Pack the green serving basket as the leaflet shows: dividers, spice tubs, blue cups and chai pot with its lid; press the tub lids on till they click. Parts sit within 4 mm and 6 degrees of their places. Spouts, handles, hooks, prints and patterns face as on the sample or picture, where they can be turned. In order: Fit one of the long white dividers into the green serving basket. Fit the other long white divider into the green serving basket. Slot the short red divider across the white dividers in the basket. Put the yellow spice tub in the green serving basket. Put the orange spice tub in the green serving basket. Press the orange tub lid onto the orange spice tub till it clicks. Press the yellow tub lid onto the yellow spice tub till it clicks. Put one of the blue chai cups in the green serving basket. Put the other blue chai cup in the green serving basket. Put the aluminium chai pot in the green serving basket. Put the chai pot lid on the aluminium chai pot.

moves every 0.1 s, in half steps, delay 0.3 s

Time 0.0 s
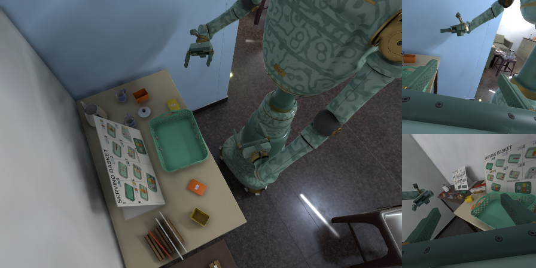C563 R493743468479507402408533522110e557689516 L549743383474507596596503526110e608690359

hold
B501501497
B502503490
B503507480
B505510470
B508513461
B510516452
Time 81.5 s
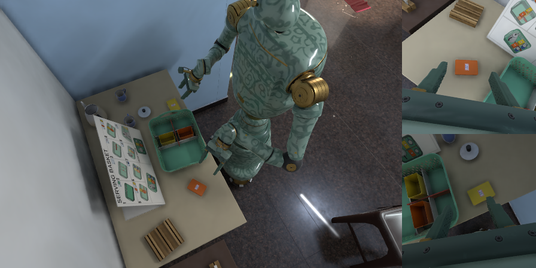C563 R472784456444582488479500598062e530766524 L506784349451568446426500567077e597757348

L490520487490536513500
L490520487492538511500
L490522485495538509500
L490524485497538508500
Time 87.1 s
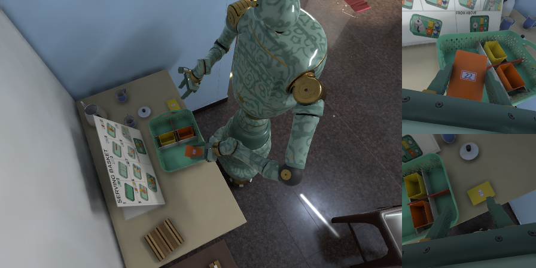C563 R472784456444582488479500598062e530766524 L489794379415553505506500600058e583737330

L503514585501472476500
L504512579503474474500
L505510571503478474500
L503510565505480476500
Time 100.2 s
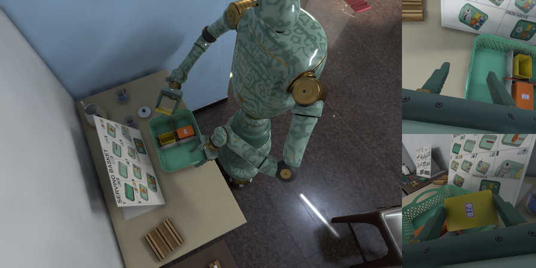C563 R450790431470517406405500530087e512755535 L490784361439577479467499594068e584740332

R497512473527472497500
R499514478529474498500
R499514480530476500500
R496516481532478502500
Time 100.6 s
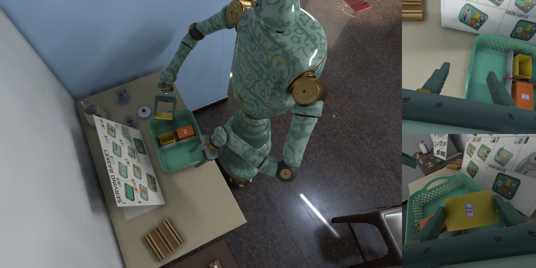C563 R450792424494532405400499506087e495746530 L490784361439577479467499594068e584740332

R496516481532478504500
R498516482531478506500
R498514484531478506500
R496514485531480506500
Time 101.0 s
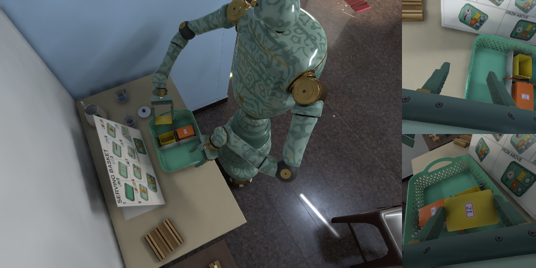C563 R449795419510552415401500488087e482736521 L490784361439577479467499594068e584740332

R496512487529482508500
R497510490523486507500
R499506494516490504500
R501502496508494503500
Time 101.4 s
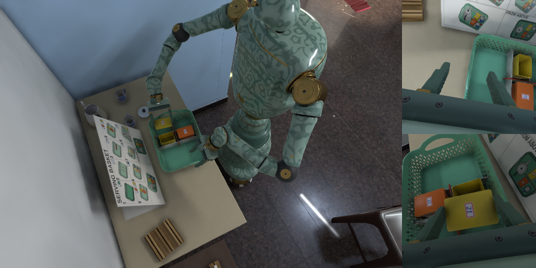C563 R449799415520572434404500471087e474727506 L490784361439577479467499594068e584740332

R500500500
hold
hold
hold
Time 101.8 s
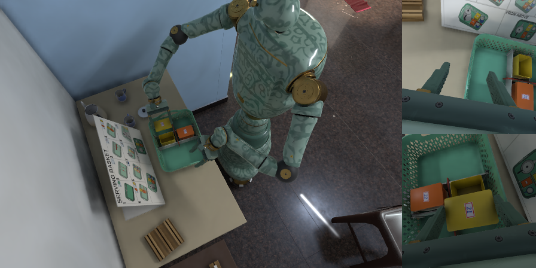C563 R448800414521577440406500467087e473725501 L490784361439577479467499594068e584740332

hold
R502498500
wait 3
R506500485506500499500
R512502467513498496500
R517504450519496494500
R518504444521496495500
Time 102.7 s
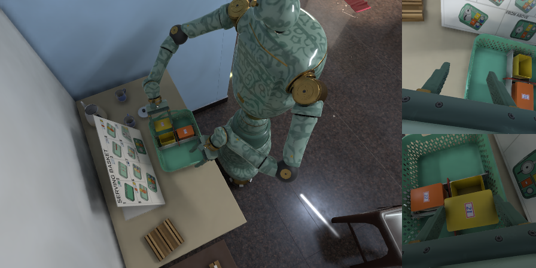C563 R448800414521577440406500467087e473725501 L490784361439577479467499594068e584739332

R515506451521498497500
R511508463514498498500
R509516479508498499500
R505522493
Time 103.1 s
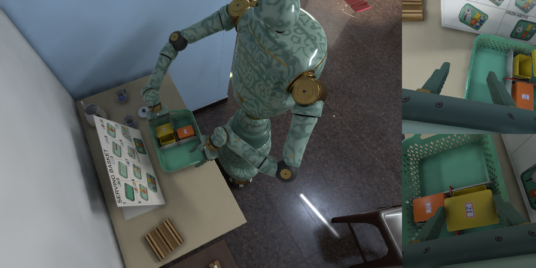C563 R452801405525583450407508465087e473724487 L490784361440577479467499594068e584740332

R500522500
R500518500
R500512500
R502510502
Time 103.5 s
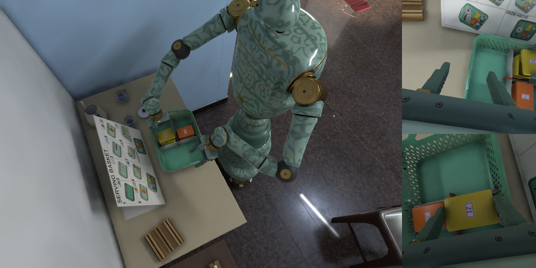C563 R453804399527586457407512465087e476725476 L490784361439577479467499594068e584740332

R503506506
R505504511
R505504509490502503500
R503506504477502505500
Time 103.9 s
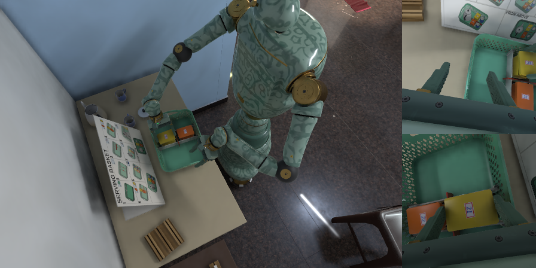C563 R453808400527586457407511465087e478727475 L490784361439577479467499594068e584740332

R501508504471502506500
R502508502473502506500
R500506498483500504500
R499506496
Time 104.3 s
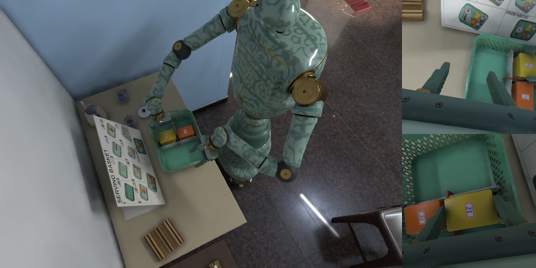C563 R454809401525583450407507465087e477729481 L490784361439577479467499594068e584739332

hold
hold
hold
hold
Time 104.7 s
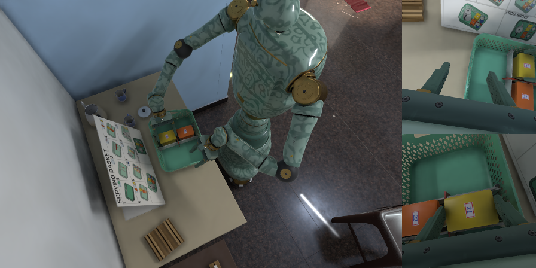C563 R454811401522577440406499465087e478733486 L490784361439577479467499594068e584739332

hold
R500508500
R500516500
R502522500
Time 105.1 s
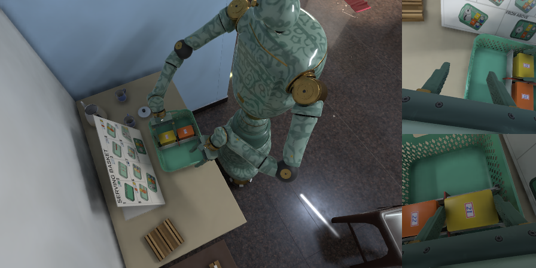C563 R454811401522577440406500465087e478733485 L490784361439577479467499594068e584740332

R502530502
R502536502502500502500
R504540503
R502540502
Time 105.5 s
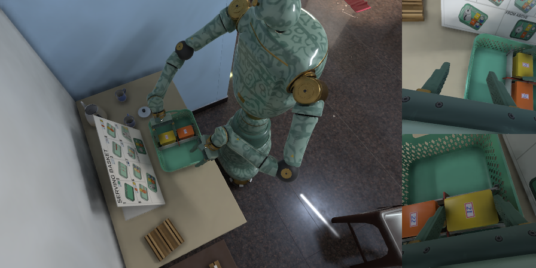C563 R454811400523576439406500465087e479734483 L491784361439577479467499594068e584739332

R502536502
R502524502
R502508502
R502494502
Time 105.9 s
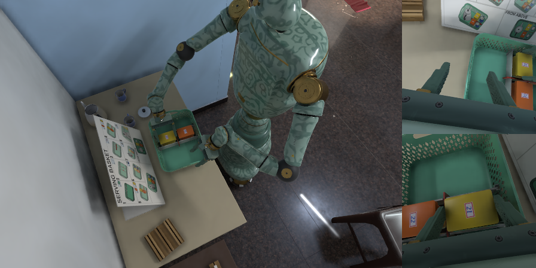C563 R454812400523575438406500465087e480735483 L491784361439577479467499594068e584739332

R502480502
R502476502e485478510
R502482500
hold
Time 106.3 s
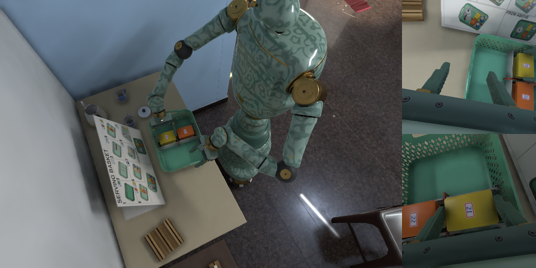C563 R454811401522577440406499465087e478734485 L490784361440577479467499594068e584740332

R500496500
hold
hold
hold
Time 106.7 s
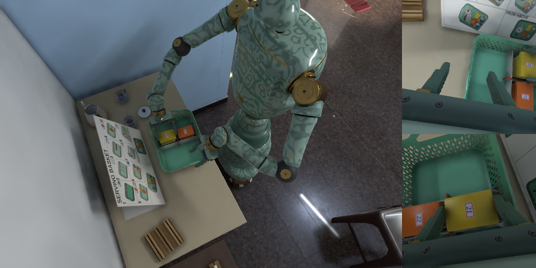C563 R454808401522577440406499465087e476730487 L490784361439577479467499594068e584740332

R500508498496500497500
R499516496495502495500
R501518496
R502516498
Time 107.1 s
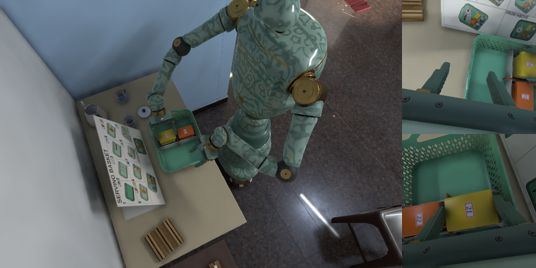C563 R454808401522577440406499465087e476730487 L490784361439577479467499594068e584740332

hold
hold
R500500500
hold
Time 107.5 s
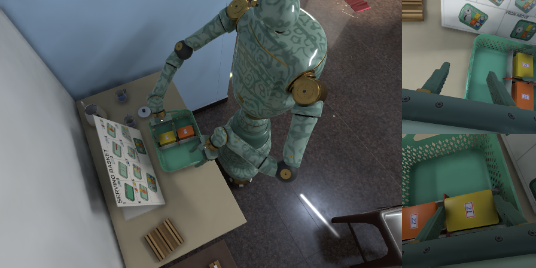C563 R454811400523575438406500466087e478733484 L490784361439577479467499594068e584740332

hold
R502500500498500500510
R502500500498500500508
hold
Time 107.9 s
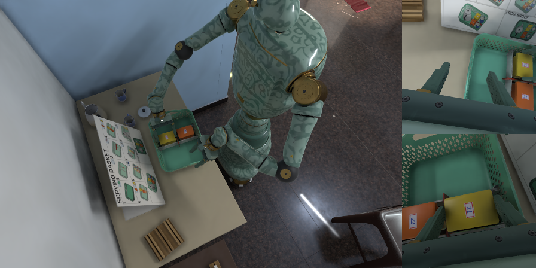C563 R454811400523575438406500466087e479734484 L490784361439577479467499594068e584740332

hold
R500496502
R496484514
R490468527
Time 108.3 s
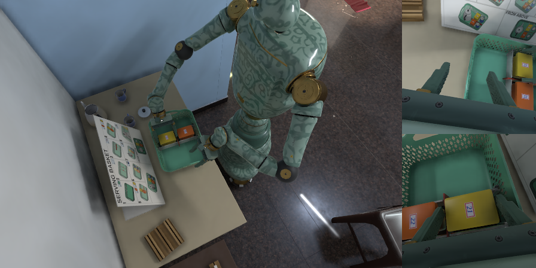C563 R454811400523575437406500466095e479734484 L490784361439577479467499594068e584740332

R491448537
R496434542502502500500
R513428552502506500500
R529428558500508498500
